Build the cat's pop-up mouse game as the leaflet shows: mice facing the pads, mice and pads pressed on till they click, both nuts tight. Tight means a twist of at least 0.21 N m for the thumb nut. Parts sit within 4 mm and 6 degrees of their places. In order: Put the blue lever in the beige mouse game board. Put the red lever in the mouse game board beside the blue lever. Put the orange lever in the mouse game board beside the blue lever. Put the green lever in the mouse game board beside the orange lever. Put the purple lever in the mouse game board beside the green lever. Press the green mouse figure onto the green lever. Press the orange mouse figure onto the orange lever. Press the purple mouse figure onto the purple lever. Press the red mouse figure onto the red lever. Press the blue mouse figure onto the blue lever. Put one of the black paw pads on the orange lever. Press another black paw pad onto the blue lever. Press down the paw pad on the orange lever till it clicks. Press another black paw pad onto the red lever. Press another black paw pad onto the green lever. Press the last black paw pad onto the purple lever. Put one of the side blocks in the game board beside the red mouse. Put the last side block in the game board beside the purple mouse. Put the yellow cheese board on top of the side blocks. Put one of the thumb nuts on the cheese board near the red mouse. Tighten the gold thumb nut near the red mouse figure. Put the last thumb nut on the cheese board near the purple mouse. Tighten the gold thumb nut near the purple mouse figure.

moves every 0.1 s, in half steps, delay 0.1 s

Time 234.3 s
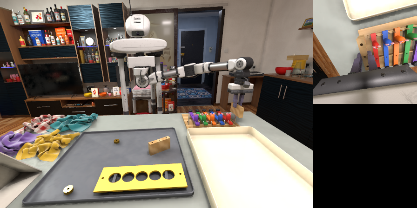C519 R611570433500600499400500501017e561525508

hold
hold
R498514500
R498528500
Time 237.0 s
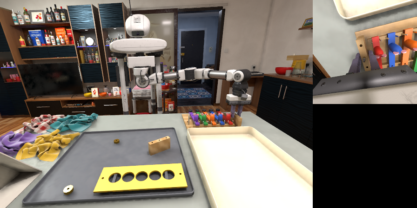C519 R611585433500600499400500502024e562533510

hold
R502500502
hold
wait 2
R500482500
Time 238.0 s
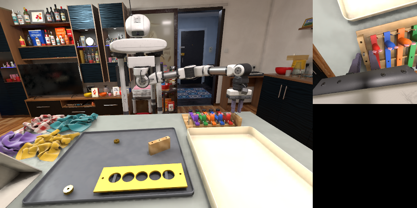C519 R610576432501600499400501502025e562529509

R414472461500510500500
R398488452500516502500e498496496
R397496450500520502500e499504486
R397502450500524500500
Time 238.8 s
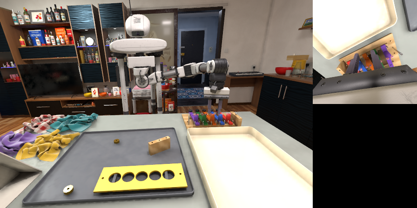C519 R569570413500600499405501530034e560525504

R397500450500528500500
R395500450500526500500
R395500450500526500500
R397500450500528502500
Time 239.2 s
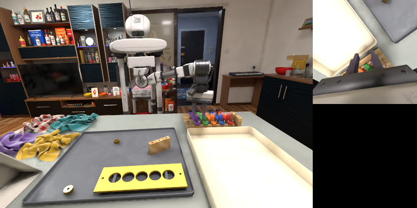C519 R546570402500600499413501549034e558524493

R396500452500528502500
R396500452500528500500
R395500450500528500500
R397500450500528500500
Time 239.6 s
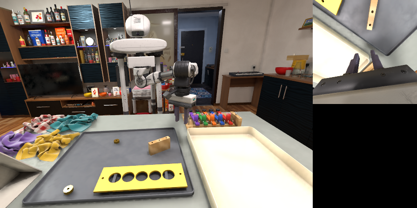C519 R523570392500600500425500566034e552523480

R398504452498526502500
R414520461498526502500
R436536470500528500500
R465544484500524500500
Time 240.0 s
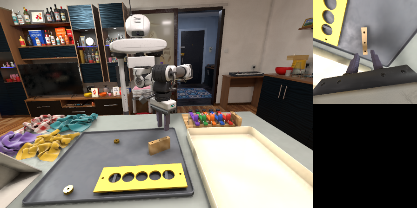C519 R503573382500600499440500580034e543524465

R486544493500520500500
R500534500500516500500
R502522500498510500500
hold
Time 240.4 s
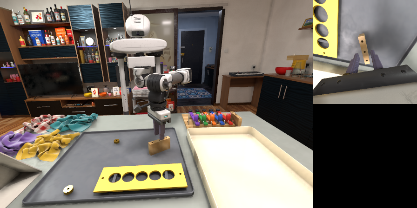C519 R501581381500600500452500588034e541529462

R500502500500502502500
hold
hold
hold
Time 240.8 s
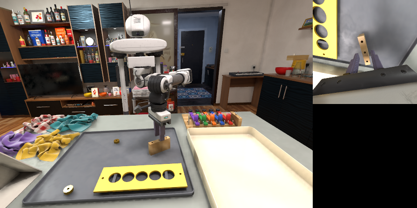C519 R501582381499600499453500588034e541530462

hold
hold
R498500500
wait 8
R500508500
R500516500500500498500
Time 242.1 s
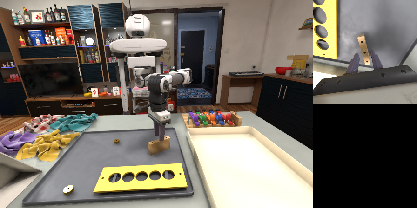C519 R500582381499600499453500588034e541530462

R500520500
R498520500
R500520500
R500518500
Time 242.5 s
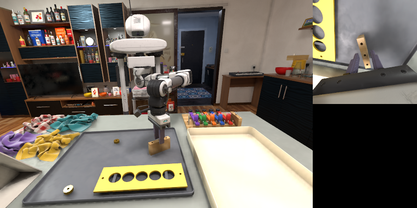C519 R500586381500600499453501588034e541531462

R500510500
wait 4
R500500500500500500466
hold
hold
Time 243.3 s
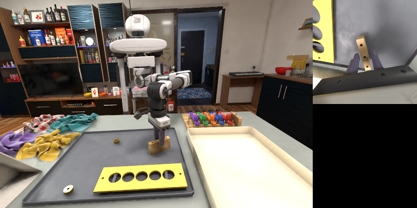C519 R500588381500600499453501588034e541532462

hold
hold
hold
R500492500
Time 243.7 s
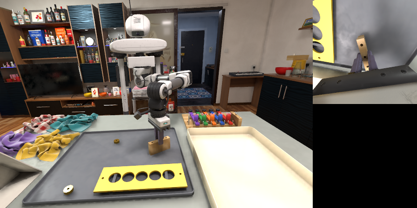C519 R500588381500600499453501588017e541532462

R500480500
R500460500
R502438500
R508420506500496500500
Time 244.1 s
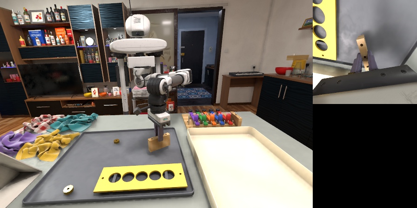C519 R500582381500600499453501588017e541530462

R517408519500488500500
R536422542500478500500e526466543
R554450567500470500500
R568478582500464500500
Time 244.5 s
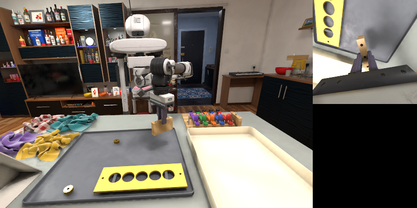C519 R506565387500600499443501582017e543522467

R573492586502458500500
R573498588502456502500
R573500588500454502500
R573502590500454500500
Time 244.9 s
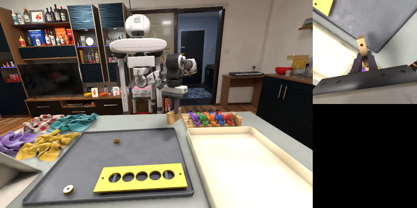C519 R521563406500600498421501561017e554519487

R573500590502454500500
R569500584502454500500
R562502574502456500500
R549502559500458500500
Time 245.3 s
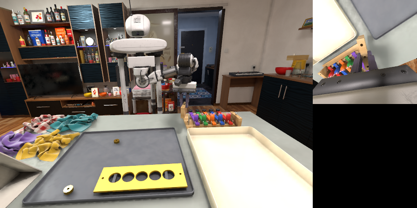C519 R536563425500600499405501530017e560519509

R536502544500462500500
R524504529502470500500
R515506517502480500500
R508504508500488500500
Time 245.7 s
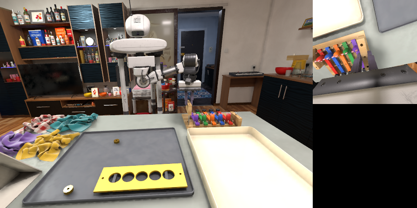C519 R543564433500600499400500505017e560518521

R504502504
hold
R500500500
hold
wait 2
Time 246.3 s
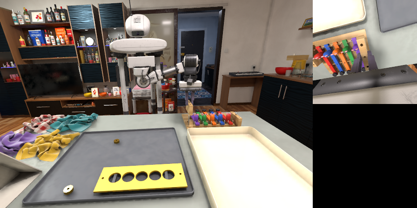C519 R544565434500600499400500502017e560518523

hold
R502506500
R502512502
R502514502
R500512500
R500514500
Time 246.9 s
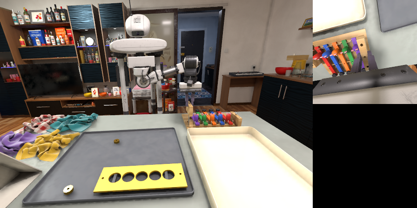C519 R544567434500600499400500502017e561519523

R500516500
R500516500
R500514500
R500508500
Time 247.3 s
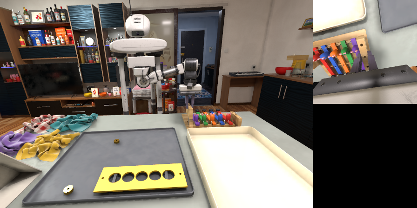C519 R544570434500600499400500502017e561521524

hold
hold
R498514500
R498528500
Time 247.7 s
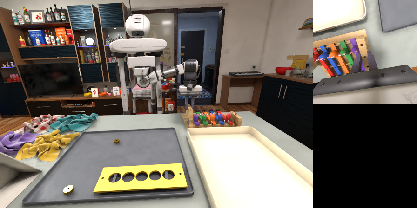C519 R544571434500600499400500502017e561521524

R500536500
R500538500
R500534500
R500528500
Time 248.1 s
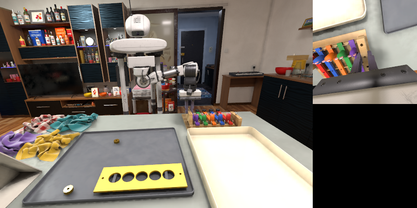C519 R544578434500600499400500502017e562524524

R498522500
R498518500
R498518500e502516496
R498518500
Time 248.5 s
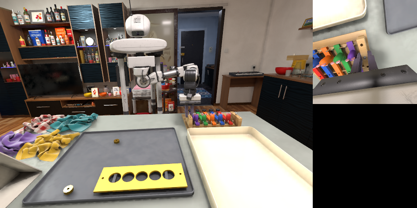C519 R545583434501600499400501502017e562527524

R498512500
R498506500
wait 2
R498504500
R498502500500500500514
R498502500500500500507
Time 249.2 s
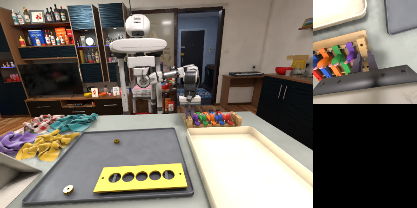C519 R545585434501600499400501502017e563529523

hold
hold
hold
hold
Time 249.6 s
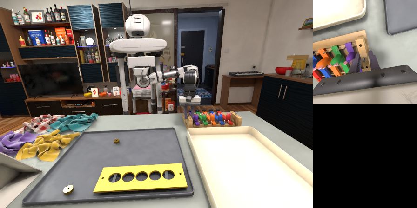C519 R544586434501600499400501502024e563529523

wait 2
R500482500
R498464496500500500540
R485454475500506500540
R469454452500516502540
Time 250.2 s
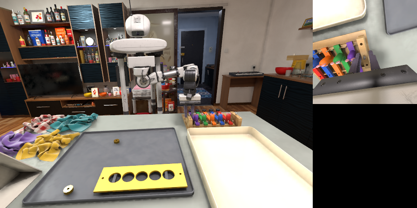C519 R544582434501600499400501502024e562527523

R452466427500526500540
R441482409500532500540
R435494400500538500540
R433500400500542500540
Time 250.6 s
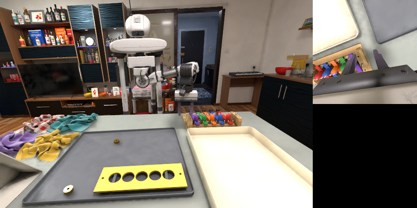C519 R535574419500600499402500519057e561523506

R433502400500544498535
R434502398498544498500
R436502398498544500500
R435502400500544500500
